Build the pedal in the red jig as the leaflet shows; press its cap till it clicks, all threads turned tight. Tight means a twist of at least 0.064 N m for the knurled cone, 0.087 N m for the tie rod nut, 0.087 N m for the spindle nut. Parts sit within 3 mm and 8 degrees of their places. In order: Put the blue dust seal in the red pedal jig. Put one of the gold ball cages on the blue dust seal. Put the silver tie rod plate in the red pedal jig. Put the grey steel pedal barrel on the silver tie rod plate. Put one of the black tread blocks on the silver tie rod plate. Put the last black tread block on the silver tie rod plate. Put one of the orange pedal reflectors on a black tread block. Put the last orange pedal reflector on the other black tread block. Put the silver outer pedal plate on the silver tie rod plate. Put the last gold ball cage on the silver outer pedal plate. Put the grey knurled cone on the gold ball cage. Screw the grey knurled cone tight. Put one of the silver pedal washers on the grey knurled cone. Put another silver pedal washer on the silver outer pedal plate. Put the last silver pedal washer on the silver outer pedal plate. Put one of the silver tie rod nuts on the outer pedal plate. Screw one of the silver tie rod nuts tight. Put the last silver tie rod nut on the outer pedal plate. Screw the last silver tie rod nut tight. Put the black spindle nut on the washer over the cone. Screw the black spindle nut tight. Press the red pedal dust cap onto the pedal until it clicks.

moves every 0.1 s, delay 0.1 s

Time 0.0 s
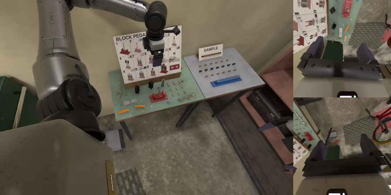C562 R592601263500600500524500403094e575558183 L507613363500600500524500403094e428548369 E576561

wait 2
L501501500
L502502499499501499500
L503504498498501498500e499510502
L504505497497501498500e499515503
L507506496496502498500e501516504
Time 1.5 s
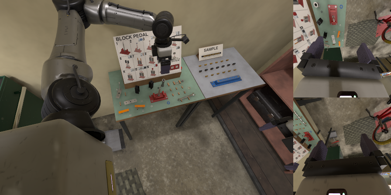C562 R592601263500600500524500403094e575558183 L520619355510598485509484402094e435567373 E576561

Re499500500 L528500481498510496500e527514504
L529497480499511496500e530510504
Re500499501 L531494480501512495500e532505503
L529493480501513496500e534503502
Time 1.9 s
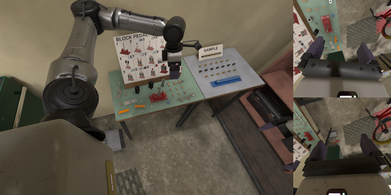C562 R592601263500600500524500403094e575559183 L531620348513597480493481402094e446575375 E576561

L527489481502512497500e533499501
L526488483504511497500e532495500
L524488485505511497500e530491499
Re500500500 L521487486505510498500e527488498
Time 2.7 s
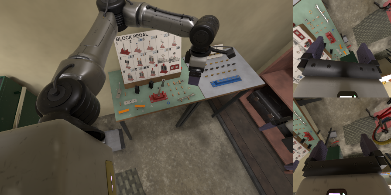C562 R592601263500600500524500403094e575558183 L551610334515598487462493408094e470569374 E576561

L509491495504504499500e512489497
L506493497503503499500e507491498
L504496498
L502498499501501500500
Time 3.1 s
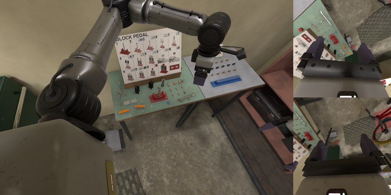C562 R592601263500600500524500403094e575558183 L555606332516598492456499410094e475564373 E576561

hold
hold
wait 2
R499500501501501501500
R497500502503502503500
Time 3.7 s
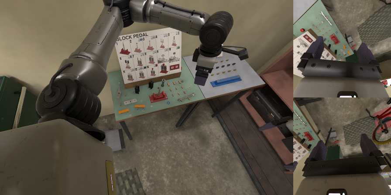C562 R592601263500600500524500403094e575558183 L556606332516598492455500411094e476564373 E576561

R495500502506504505500e501499492
R493500503508506507500e501498489
R491498505510509510500e501500487
R489496507512511512500e502503487
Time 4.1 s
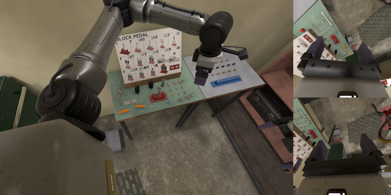C562 R590601264494600508519509402094e576558180 L556606332516598492455500411094e476564373 E576561

R488492507514513515500e502503482
R486489508516515517500e502502480
R487486508517518520500e502504478
R487481508518520524500e501503475
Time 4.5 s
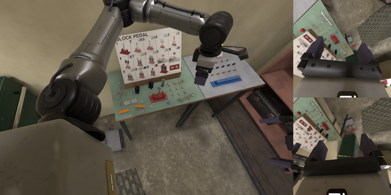C562 R585598267478593530496530405094e576559174 L556606332516598492455500411094e476564373 E576561

R490475507518523527500e500502472
R494468506518525530500e499503470
R499463504518527534500e499506470
R505460500518529537500e498506468
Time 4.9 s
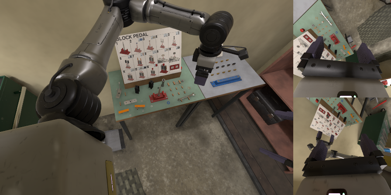C562 R580587270462569561454543423094e577560163 L556606332516598492455500411094e476563373 E576561

R512457496517530540500e496504466
R521456490516531544500e495506466
R530457484516532547500e493506464
R538461478515533549500e491505463
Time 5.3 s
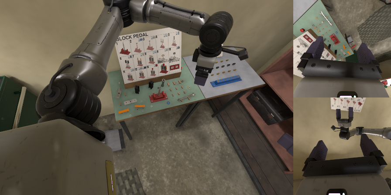C562 R585570269467529590409517462094e575562149 L556606332515598492455500411094e476564373 E576561

R544469471515532551500e490507464
R548477463515532553500
R550488456514532554500
R549500450513531554500
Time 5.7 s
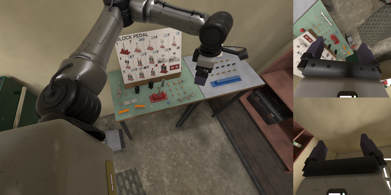C562 R602557257505497600413451503094e571564135 L556606332516598492455500411094e476564373 E576561

R544512445513531554500e484505467
R538523441512531553500e482507466
R530533440511531552500
R521538441509530550500
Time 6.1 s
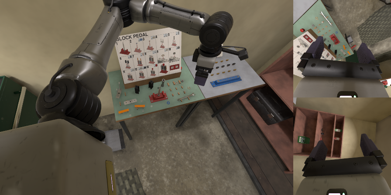C562 R621561234551501586479403514094e564566120 L556606332515598492455500411094e476564373 E576561

R512544443507529548500
R503545445505529545500
R495545449502528542500
R488542452500526540500
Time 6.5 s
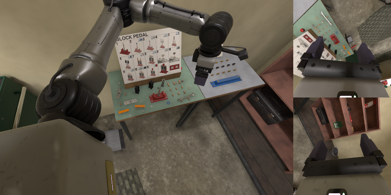C562 R626578210570537561549413496094e557567109 L556606332516598492455500411094e476564373 E576561

R482539456499524537500e489495488
R477534460498522534500e490493490
R473529464497519532500e490494490
R471524468496517529500e491496491
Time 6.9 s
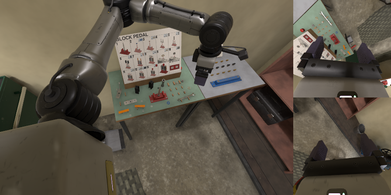C562 R619595191558573537582450471094e551565103 L556606332516598492455500411094e476564373 E576561

R470519472495515526500
R471515476495513524500
R473511480496511521500
R477508483496509517500
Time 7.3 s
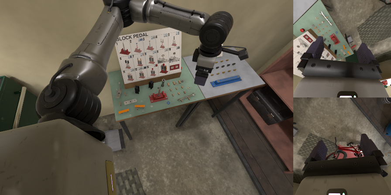C562 R606603179531592522586482453094e548564100 L556606332516598492455500411094e476564373 E576561

R481505487497506513500
R485503490497505510500
R490502493498503508500
R494501496499502505500e500496501
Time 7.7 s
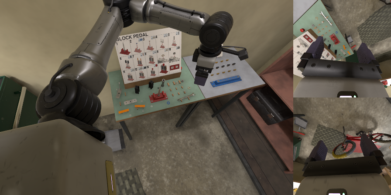C562 R598606173514598516583497444094e546565098 L556606332516598492455500411094e476564373 E576561

hold
hold
hold
B501500502
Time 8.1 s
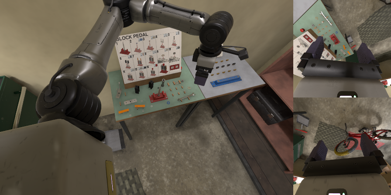C562 R596606172510598514582500443094e545563098 L556606332515598492455500411094e476563373 E576561

B502500506
B504500513
B507500520
B510500527
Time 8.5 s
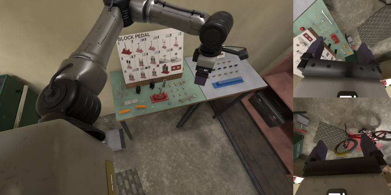C562 R596606172510598514582500443094e544563097 L556606332515598492455500411094e477563373 E576561

B512500534
B515499541
B518498547
B521498553
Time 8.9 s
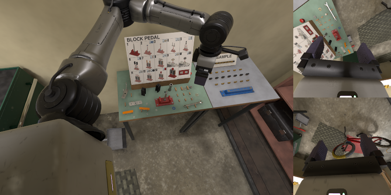C562 R596606172510598514582500443094e542563096 L555606332515598492455500411094e478563373 E576561

B523497559
B526496564
B528494569
B530491573
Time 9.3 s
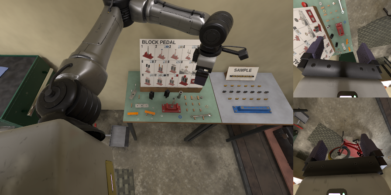C562 R596606172510598514582500443094e541563096 L555606332516598492455500411094e478563373 E576561

B532489577
B534487580
B535484583
B535481585
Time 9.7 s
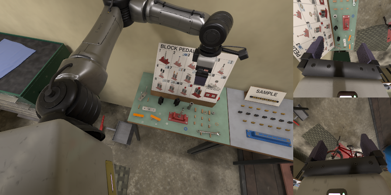C562 R596606172510598514582500443094e540563096 L556606332516598492455500411094e478564373 E576561

B535479586
B534476587
B533473588
B531471589
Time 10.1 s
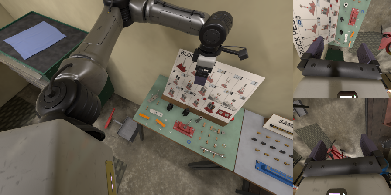C562 R596606172510598514582500443094e539563096 L556606332516598492455500411094e479564373 E576561

B529470588
B526469586
B523469584
B520469582
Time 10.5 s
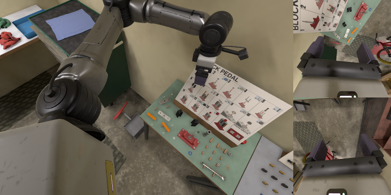C562 R596606172510598514582500443094e540563097 L556606332516598492455500411094e479564374 E576561

B518469579
B515470575
B512472571
B509474567
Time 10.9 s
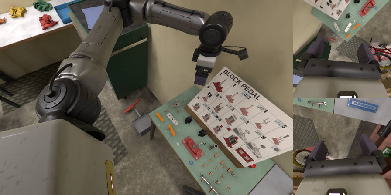C562 R596606172510598514582500443094e541563097 L556606332516598492455500411094e479564374 E576561

B507476562
B505478556
B504481550
B503484545
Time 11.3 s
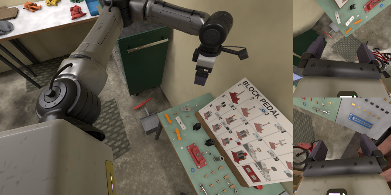C562 R596606172510599514582500443094e543563097 L556606332516598492455500411094e478564374 E576561

B501486538
B501488532
B501491525
B500494518
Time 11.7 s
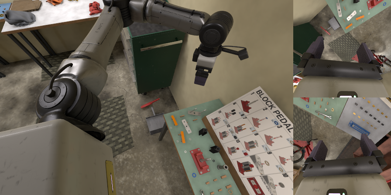C562 R596606172510599514582500443094e544563098 L555606332515598492455500411094e477563373 E576561

B500497510
hold
hold
hold
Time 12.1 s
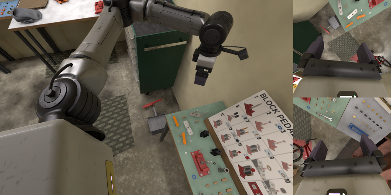C562 R596606172510598514582500443094e545563098 L556606332516598492455500411094e476564373 E576561

hold
hold
hold
R500502500 L500502500
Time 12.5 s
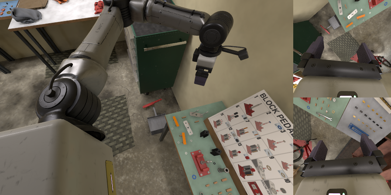C562 R596606172510598514582500443094e545563098 L556606332516598492455500411094e476564373 E576561

R500506500e500506500 L500506500e500506500
R500512500e500512500 L500512500e500512500
R500517500e500518500 L500517500e500518500
R500521500e500521500 L500522500e500521500
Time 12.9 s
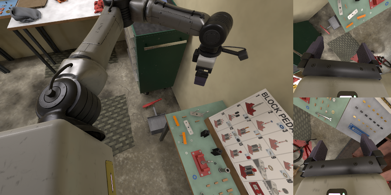C562 R596606172510598514582500443094e545563098 L556606332515598492455500411094e476563373 E576561

R500526500e500524500 L500526500e500524500
R500528500e500524500 L500527500e500524500
R500526500e500524500 L499526500e500524500
R500523500e500523500 L500523500e500523500
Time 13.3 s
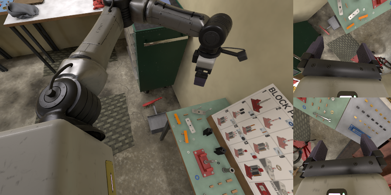C562 R596607172510598515582500443094e545563098 L556607332515599492455500411094e476563373 E576561

R500522500e500523500 L500522500e500523500
R500522500e500522500 L500522500e500522500
R500521500e500521500 L500521500e500521500
R500521500e500521500 L500521500e500521500
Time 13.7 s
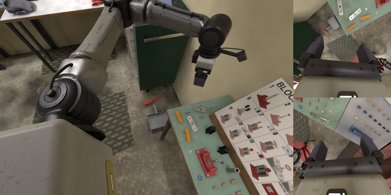C562 R596608172510598514582500443094e545563098 L556608332515599492455500411094e476563373 E576561

R500522500e500522500 L500521500e500522500
R500522500e500522500 L500522500e500522500
R500520500e500521500 L500520500e500521500
R500519500e500521500 L500520500e500521500
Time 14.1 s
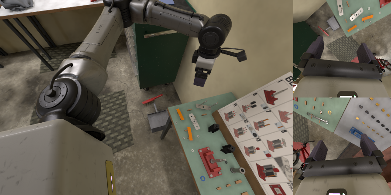C562 R596608172510598514582500443094e545563098 L556608332515598492455500411094e476563373 E576561

R500521500e500521500 L500521500e500521500
R500521500e500520500 L500520500e500520500
R500520500e500520500 L500520500e500519500
R500519500e500520500 L500519500e500520500
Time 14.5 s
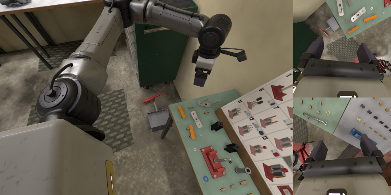C562 R596608172510598514582500443094e545563098 L556608332515598492455500411094e476563373 E576561

R500520500e500520500 L500520500e500521500
R500518500e500519500 L500519500e500520500
R500514500e500517500 L500514500e500517500
R500508500e500512500 L500508500e500512500
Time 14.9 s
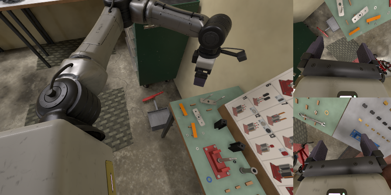C562 R596607172510598514582500443094e545563098 L555607332515599492455500411094e476563373 E576561

R500503500
hold
hold
hold
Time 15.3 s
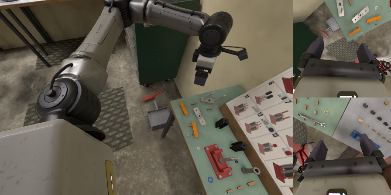C562 R596606172510598515582500443094e545564098 L556606332516598492455500411094e476564373 E576561

hold
E496500
E480500
E452500
E420499
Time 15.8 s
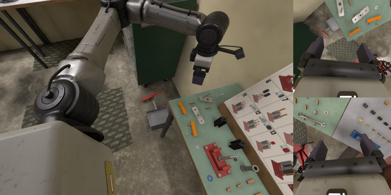C562 R598606176509598515584500446094e551564100 L552606334516598493458500409094e470564372 E573561

E388499
E363498
E345498
E338498
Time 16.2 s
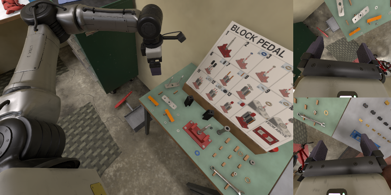C562 R613606226502598517599500489094e604564137 L501607347517598501503500400094e411564345 E547561

E339499
E351499
E371499
E400499
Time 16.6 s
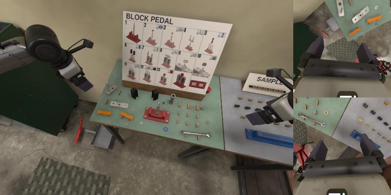C561 R592607298491598515585500553094e640564223 L429607324513598511564500423094e360564267 E509560

E434499
hold
hold
hold
